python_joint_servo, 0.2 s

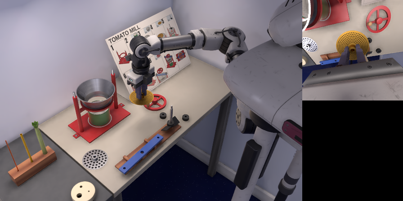R joints 36 100 -82 112 -78 94 -119, 666 159 981, 1 0 -100, 26 -96 0, 21. Torso joints 628. Base. Camera -165 674 1802, 62 -42 -66, -56 -83 0
arm.servo_j([0.634, 1.742, -1.433, 1.946, -1.366, 1.634, -2.077])
arm.gripper.move(0.021)
torso.move(0.628)
base.move(0.000, 0.000, 0.000)

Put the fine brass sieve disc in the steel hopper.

arm.servo_j([0.538, 1.797, -1.392, 1.806, -1.313, 1.688, -2.098])
arm.gripper.move(0.000)
